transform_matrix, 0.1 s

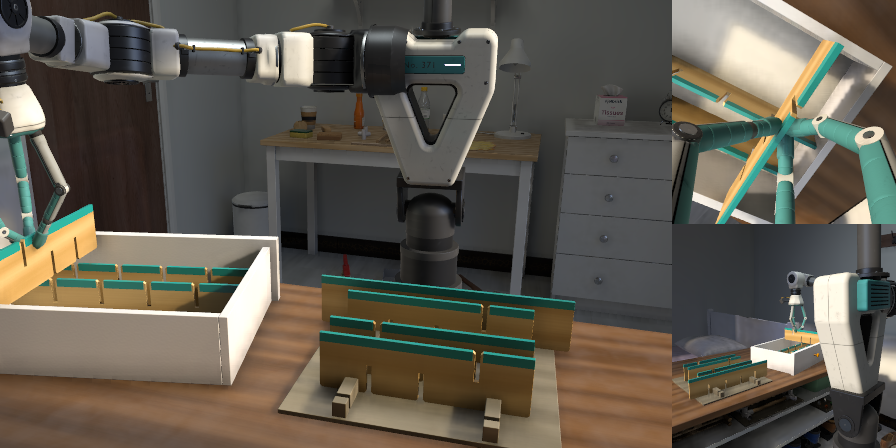R 612 -467 144, -6 -1 -100, 12 -99 0, 0, tips 0 -8 198, 3 4 199, -4 4 199. Camera 1285 118 409, -93 -24 -29, -25 97 0
matrix: 0.992 0.116 -0.060 0.612 0.115 -0.993 -0.009 -0.467 -0.060 0.002 -0.998 0.144; gripper: 0.000; thumb: 0.000 -0.008 0.198; index: 0.003 0.004 0.199; middle: -0.004 0.004 0.199

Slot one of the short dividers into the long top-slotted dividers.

matrix: 0.984 0.166 -0.060 0.612 0.166 -0.986 -0.011 -0.465 -0.061 0.000 -0.998 0.137; gripper: 0.042; thumb: 0.000 0.019 0.186; index: -0.027 -0.017 0.179; middle: 0.027 -0.016 0.180
